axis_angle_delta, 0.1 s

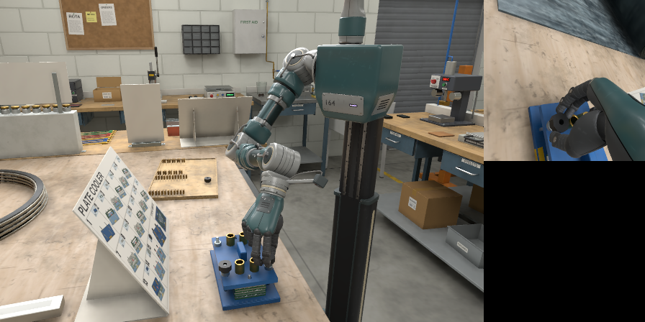R 528 98 90, 0 0 -100, 95 30 0, 27, tips 17 25 125, 24 67 126, 7 68 125, -10 43 56, -22 42 51. Base. Camera 1042 529 545, -67 -67 -32, -71 71 0

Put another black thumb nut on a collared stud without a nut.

position: 0.0 0.0 0.0; rotation: -0.02 -0.18 0.98 1.4; gripper: 3.3; thumb: -0.1 -0.1 0.0; index: -0.1 0.3 0.0; middle: 0.0 0.4 0.1; ring: 0.0 0.0 0.0; little: 0.0 -0.1 0.1
base: 0.0 0.0 0.0
